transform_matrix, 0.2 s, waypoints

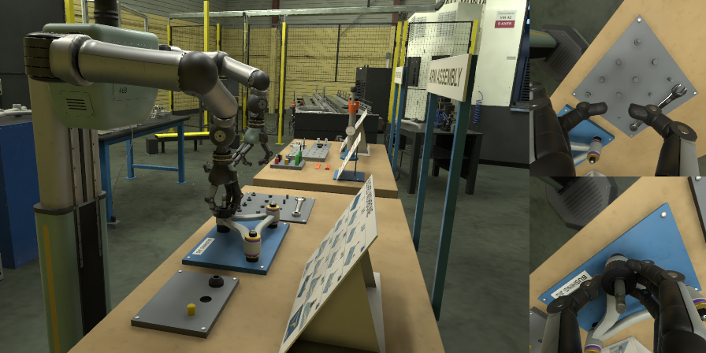R 377 88 78, 2 0 -100, 45 89 1, 43, tips 0 -29 144, 23 20 145, 0 31 147, -23 21 145. L 372 413 148, -1 0 -100, 72 70 -1, 27, tips 0 23 129, 23 -101 131, 0 -21 130, -23 -102 129. Base. Camera 857 -1073 499, -28 93 -24, 96 29 3
right matrix: -0.892 0.452 0.021 0.377 0.453 0.892 0.004 0.088 -0.017 0.013 -1.000 0.078; gripper: 0.043; thumb: 0.000 -0.029 0.144; index: 0.023 0.020 0.145; middle: 0.000 0.031 0.147; ring: -0.023 0.021 0.145
left matrix: -0.696 0.718 -0.012 0.372 0.718 0.696 0.004 0.413 0.011 -0.006 -1.000 0.148; gripper: 0.027; thumb: 0.000 0.023 0.129; index: 0.023 -0.101 0.131; middle: 0.000 -0.021 0.130; ring: -0.023 -0.102 0.129
base: 0.000 0.000 0.000

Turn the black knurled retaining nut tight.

right matrix: -0.862 0.507 0.021 0.378 0.507 0.862 0.001 0.088 -0.017 0.011 -1.000 0.078; gripper: 0.028; thumb: 0.000 0.007 0.128; index: 0.023 0.008 0.141; middle: 0.000 0.004 0.139; ring: -0.023 0.007 0.141
left matrix: -0.687 0.726 -0.011 0.372 0.726 0.687 0.010 0.413 0.014 -0.001 -1.000 0.149; index: 0.023 -0.104 0.129; ring: -0.023 -0.102 0.130
base: 0.001 -0.001 0.000
